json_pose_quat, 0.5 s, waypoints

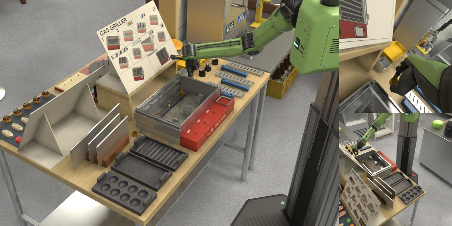R 363 -569 895, -4 -5 -100, -46 -89 6, 9, tips 15 30 124, 15 64 125, 6 44 67, -10 41 58. Base. Camera 845 1184 2008, -17 -78 -60, -98 21 0
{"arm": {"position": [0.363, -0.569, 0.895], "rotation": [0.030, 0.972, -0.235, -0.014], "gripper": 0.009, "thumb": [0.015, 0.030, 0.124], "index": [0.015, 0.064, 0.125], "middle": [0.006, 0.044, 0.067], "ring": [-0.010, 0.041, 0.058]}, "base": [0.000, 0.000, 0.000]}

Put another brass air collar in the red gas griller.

{"arm": {"position": [0.369, -0.526, 0.961], "rotation": [0.044, 0.968, -0.246, -0.012], "gripper": 0.000, "thumb": [0.017, 0.049, 0.117], "index": [0.018, 0.046, 0.118], "middle": [0.007, 0.045, 0.063], "ring": [-0.010, 0.042, 0.057]}}
